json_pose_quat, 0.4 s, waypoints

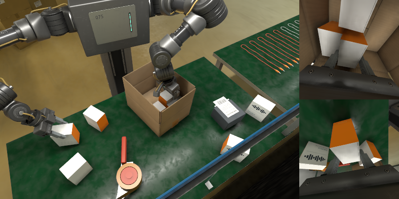R 455 -357 120, 9 49 -86, -98 19 0, 59. L 430 182 133, -10 25 -96, -93 -37 0, 59. Base. Camera 974 -107 875, -58 19 -79, 33 94 -2
{"right": {"position": [0.455, -0.357, 0.120], "rotation": [0.200, -0.615, 0.744, 0.166], "gripper": 0.059}, "left": {"position": [0.430, 0.182, 0.133], "rotation": [0.077, -0.818, 0.558, 0.114], "gripper": 0.059}, "base": [0.000, 0.000, 0.000]}

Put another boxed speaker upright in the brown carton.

{"right": {"position": [0.453, -0.327, 0.173], "rotation": [0.218, -0.651, 0.710, 0.158], "gripper": 0.056}, "left": {"position": [0.433, 0.182, 0.126], "rotation": [0.079, -0.815, 0.563, 0.112], "gripper": 0.056}}
